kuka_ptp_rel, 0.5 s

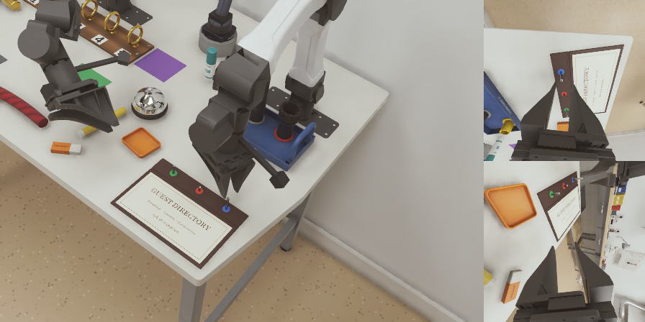R joints 29 34 90 6 52 56, 462 73 100, 24 83 -51, 3 52 86, 36. L joints -1 13 100 63 88 -109, 419 343 75, 6 -4 -100, 95 -31 7, 28. Camera 974 633 884, -59 -29 -75, -58 81 13

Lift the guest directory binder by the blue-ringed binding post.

L: PTP_REL {A1 1.00, A2 5.07, A3 4.38, A4 -5.38, A5 1.52, A6 -0.17}
L: GRIP(20.0)
